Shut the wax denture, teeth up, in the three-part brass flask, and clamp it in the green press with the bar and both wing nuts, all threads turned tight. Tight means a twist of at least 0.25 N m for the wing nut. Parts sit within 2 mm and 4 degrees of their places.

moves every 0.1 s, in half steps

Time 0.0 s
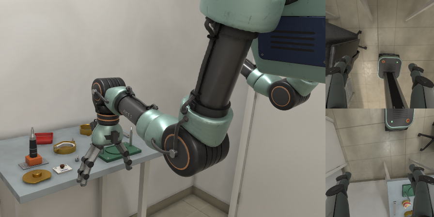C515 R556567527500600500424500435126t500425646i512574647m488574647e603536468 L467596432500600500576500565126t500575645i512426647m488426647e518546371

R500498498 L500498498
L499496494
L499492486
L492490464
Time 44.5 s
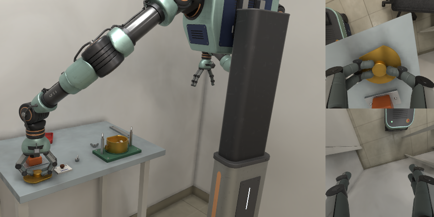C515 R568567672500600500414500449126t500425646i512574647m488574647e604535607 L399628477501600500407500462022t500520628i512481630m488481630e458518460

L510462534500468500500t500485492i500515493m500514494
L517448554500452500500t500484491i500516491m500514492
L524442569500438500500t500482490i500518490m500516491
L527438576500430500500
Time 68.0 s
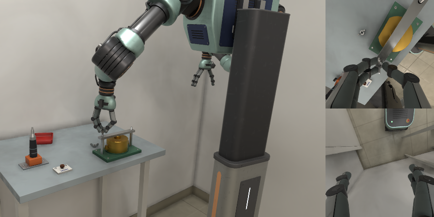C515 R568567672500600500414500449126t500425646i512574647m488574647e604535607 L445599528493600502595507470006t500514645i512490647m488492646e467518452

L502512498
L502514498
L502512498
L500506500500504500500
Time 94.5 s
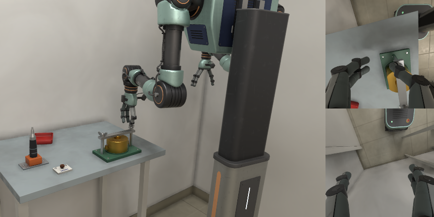C515 R567567673500600500414500449126t500425646i512574647m488574647e604535607 L469602565497600506549507413042t500529645i512470647m488470646e511549493

L532500469500494500500
L517502461t500504501
L503504460500496500500t500506501
L494504466500496500500t500507501
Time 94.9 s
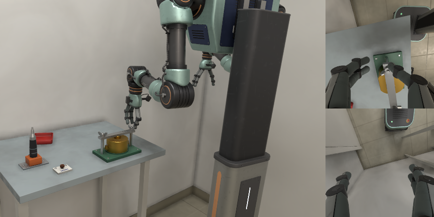C515 R568568673500600500414500449126t500425646i512574647m488574647e604536607 L473602561496600506551507414040t500527645i512470647m488470646e515548487

L494502479t500506501
L496500489t500505500
hold
Lt500502500
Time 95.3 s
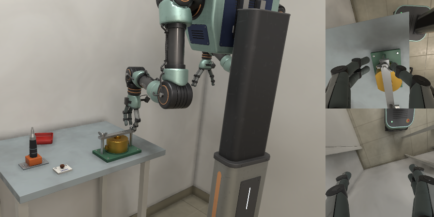C515 R568567673500600500414500449126t500425646i512574647m488574647e604535607 L472602558496600506552507415047t500533646i512470647m488470646e514548485

hold
Lt500499500
L499500496
L499502496t500498500
Lt500498500
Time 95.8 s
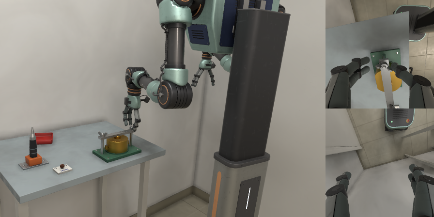C515 R568567673500600500414500449126t500425646i512574647m488574647e604535607 L472602557496600506552507415047t500534646i512470647m488470646e513548484

Lt500497500
hold
Lt500497500
L501500496t500499500i500508500m500508500
L503502492498500498500t500500499i500512500m500511500
L506504489496500497500i500512500m500511500
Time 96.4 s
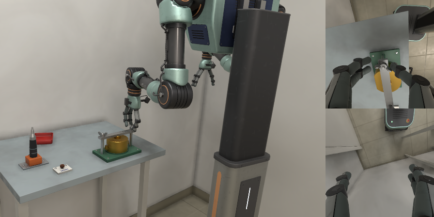C515 R568567673500600500414500449126t500425646i512574647m488574647e604535607 L472603557496600506552507415042t500532646i512473647m488473646e513548484

L506502489496500497500t500494499i500502499m500502500
L506500489496504497500t500477494i500511496m500511496
L503498492498510500500t500498500i500503500m500503500
L503498496500528500500t500500501m500503501
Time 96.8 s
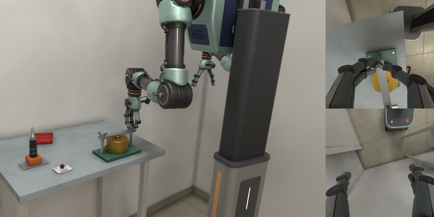C515 R568567673500600500414500449126t500425646i512574647m488574647e604535607 L474604555499600503550503413020t500521643i512485645m488484645e514548483

L500496498500556500500t500492498i500504499m500504499
L499498496500580500500t500474490i500517493m500516493
L499500494500596500500t500464481i500525487m500525487
L499498496502606500500t500465479i500523488m500527486
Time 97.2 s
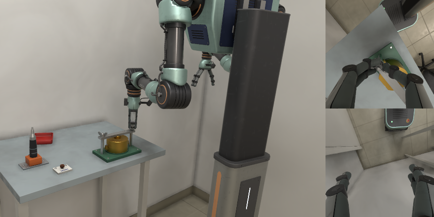C515 R568567673500600500414500449126t500425646i512574647m488574647e604535607 L474604554500600503500503400002t500511641i512498640m488486644e512548482

L497496495500608500500t500475484i500513493m500527486
L497496495500608500500t500478488i500507498m500527488
L499496496500608500500t500483493i500502501m500523491
L499496496500608500500t500489496i500499502m500519493
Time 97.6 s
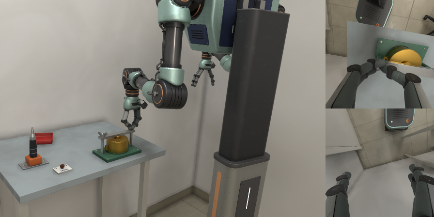C515 R568567673500600500414500449126t500425646i512574647m488574647e604535607 L473603553502600503436504423000t500509640i512504638m488486645e509547482

L499498496500608500500t500493498i500495503m500514495
L499500496500610500500t500498499i500492504m500510496
L497500495500608500500t500499500i500491504m500509497
L494500499500604500500t500501501i500492504m500507498
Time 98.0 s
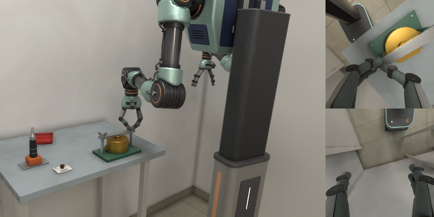C515 R568567672500600500414500449126t500425646i512574647m488574647e604535607 L472603553504600500400504499004t500512642i512497642m488486646e507548483

L494500499500592500500t500503501i500493502m500505498
L496500499500570502500t500504502i500495502m500504499
L496500497500542502500t500503501
L498500498500522500500t500503502m500503500
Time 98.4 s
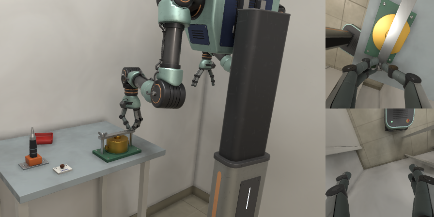C515 R568567673500600500414500449126t500425646i512574647m488574647e604535607 L471603553503600498412503547008t500513643i512490645m488486646e508548484

L498500498500510500500i500499501m500502500
Lt500503502i500499501
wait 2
Lt500506502i500497501m500499500
L498500498t500513502i500488501m500490501
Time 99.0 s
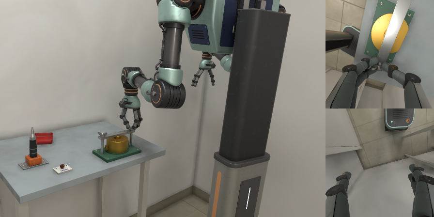C515 R568567673500600500414500449126t500425646i512574647m488574647e604535607 L471603553503600498413503550009t500514644i512488646m488486647e508548484

L498498498t500522502i500477501m500479501
L498496498t500525502i500477500m500476500
L499492496t500521500m500475499
L501482494t500509500i500492499m500486499
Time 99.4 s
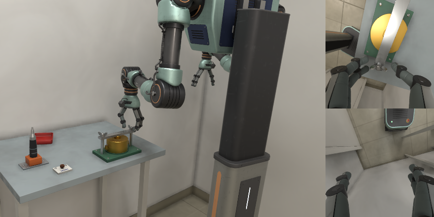C515 R568567673500600500414500449126t500425646i512574647m488574647e604535607 L471602553503600498414504551055t500537646i512465647m488465647e507548484

L503456492t500502500m500496500
L507430485500498500500m500501500
L517420464500494502500
L527420442502490502500
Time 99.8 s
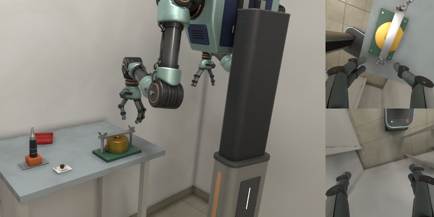C515 R568567673500600500414500449126t500425646i512574647m488574647e604535607 L472590550502600498413503549061t500540646i512462647m488461646e506547481

L532442427502488502500
L533468423502488502500
L524490445502492502500
L514496470
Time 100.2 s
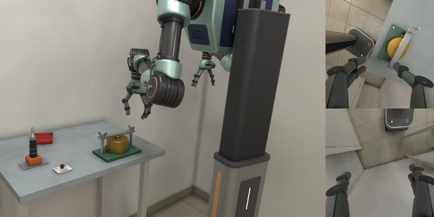C515 R568567672500600500414500449126t500425646i512574647m488574647e604535607 L479582536500600500410500543061t500540646i512462647m488461646e505540463

hold
hold
hold
L503498496
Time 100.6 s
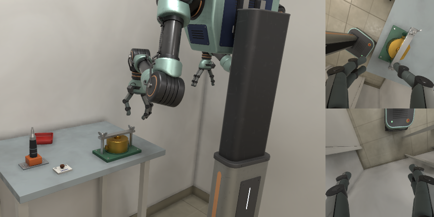C515 R568568673500600500414500449126t500425646i512574647m488574647e604535607 L479582535500600500409500542061t500540646i512462647m488461646e504539462

L503498494
hold
hold
hold
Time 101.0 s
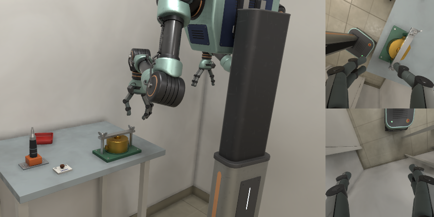C515 R568567672500600500414500449126t500425646i512574647m488574647e604535607 L479582535500600500409500542061t500540646i512462647m488461646e505539461

hold
hold
hold
hold
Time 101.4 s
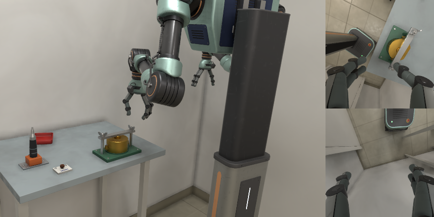C515 R568567673500600500414500449126t500425646i512574647m488574647e604535607 L479582535500600500409500542061t500540646i512462647m488461646e505539461

hold
hold
hold
hold
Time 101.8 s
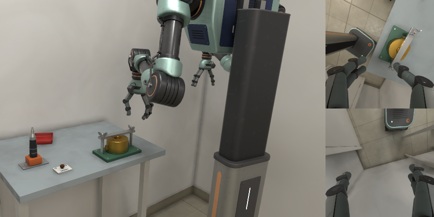C515 R568567673500600500414500449126t500425646i512574647m488574647e604535607 L479582535500600500409500542061t500540646i512462647m488461646e505539461

done
